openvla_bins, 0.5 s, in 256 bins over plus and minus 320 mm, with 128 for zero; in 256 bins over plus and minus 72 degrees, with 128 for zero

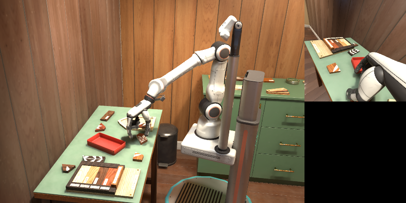R -76 184 1581, 5 99 16, -94 10 -32, 42, tips 21 23 177, 22 110 178, 9 62 105, -14 57 94, -30 55 85. Base. Camera 874, 1 -92 -40

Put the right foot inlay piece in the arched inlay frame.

129 134 114 127 146 135 80 128 128 128 128 128 128 128 128 128 128 128 128 128 128 128 128 128 128
